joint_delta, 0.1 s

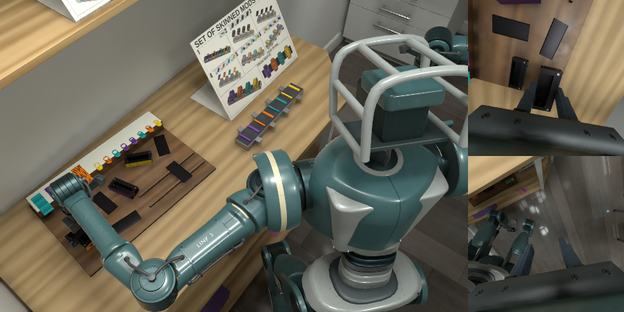R joints 148 67 -124 132 -62 93 30, 302 -262 1004, 0 0 -100, 49 -87 1, 50. L joints 89 125 -85 94 -90 93 -81, 136 670 900, 0 3 -100, -77 -63 -2, 37. Torso joints 306. Base. Camera -421 374 1876, 59 -9 -80, -20 -98 -3

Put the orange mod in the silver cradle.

R501500500499501500500500 L501495512598510515680463
